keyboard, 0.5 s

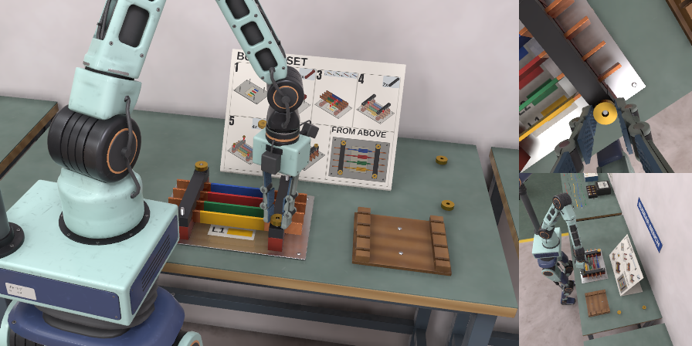R 62 770 1022, 0 100 0, 86 0 -50, 28. Base. Camera 860, 2 55 84, 100 -3 0

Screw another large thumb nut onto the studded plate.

> s1 e32 z11
